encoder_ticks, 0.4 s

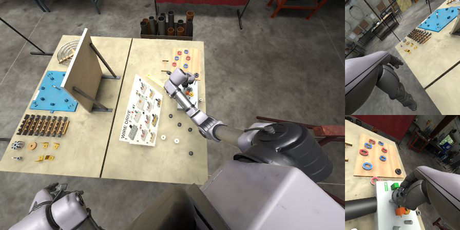R joints 17 6 85 -31 -95 77, 495 -413 134, 0 0 -100, 12 -99 0, 15, tips 15 32 124, 22 61 126, 5 62 124, -12 43 56, -28 40 51. L joints -3 29 140 3 -109 49, 380 394 288, 0 0 -100, -78 -63 0, 96, tips 15 12 123, 26 -105 124, 5 -106 125, -16 -106 122, -40 -102 103. Torso joints 637. Base. Camera 199 -34 842, 24 -21 -95, -66 -75 0
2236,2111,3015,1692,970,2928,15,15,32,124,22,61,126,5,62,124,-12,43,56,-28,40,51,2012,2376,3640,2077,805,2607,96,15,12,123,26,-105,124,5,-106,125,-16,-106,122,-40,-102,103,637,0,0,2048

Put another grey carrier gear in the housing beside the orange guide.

2238,2105,2986,1685,982,2958,0,17,49,119,21,49,122,5,57,121,-12,42,56,-27,39,51,2012,2376,3640,2077,805,2607,96,15,12,123,26,-105,124,5,-106,125,-16,-106,122,-40,-102,103,638,0,0,2048
